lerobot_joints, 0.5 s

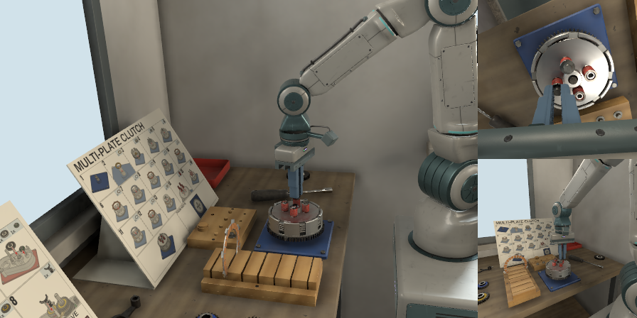R joints -36 1 -29 128 0 52 -156, 399 43 929, 0 -1 -100, 29 96 -1, 9. Torso joints 412. Base. Camera 230 1056 1402, 27 -90 -35, -96 -26 -6
{"j1.pos": -36.3, "j2.pos": 1.3, "j3.pos": -29.0, "j4.pos": 127.5, "j5.pos": 0.0, "j6.pos": 51.6, "j7.pos": -156.1, "grip.pos": 8, "t1.pos": 412.2, "forward.pos": 0.0, "left.pos": 0.0, "turn_left.pos": 0.0}

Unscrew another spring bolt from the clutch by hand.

{"j1.pos": -36.3, "j2.pos": 1.3, "j3.pos": -29.0, "j4.pos": 127.5, "j5.pos": 0.0, "j6.pos": 51.6, "j7.pos": -156.1, "grip.pos": 17, "t1.pos": 412.1, "forward.pos": -0.1, "left.pos": 0.0, "turn_left.pos": 0.0}
